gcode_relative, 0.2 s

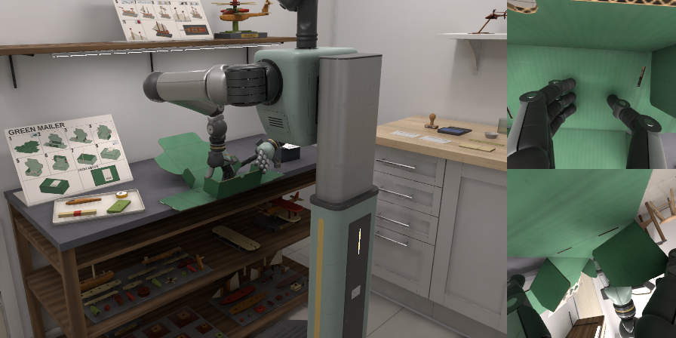R 459 -122 850, 11 84 -53, -93 27 24, 126, tips 0 -102 125, 23 105 127, 0 105 126, -23 101 130. L 450 36 821, 1 -1 -100, 0 100 -1, 47, tips 0 33 145, 23 -32 147, 0 -31 147, -23 -31 147. Base. Camera -847 1070 1423, 69 -65 -31, -69 -73 -1

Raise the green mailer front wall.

T1 G91 G1 X1.2 Y10.1 Z-3.1 A-0.2 B2.6 C5.3 S126.1
T1 M100 (index) 0.0 -1.1 0.2
T1 M100 (middle) 0.0 -1.5 1.2
T2 G91 G1 X0.0 Y0.0 Z0.0 A0.0 B0.0 C0.0 S44.7
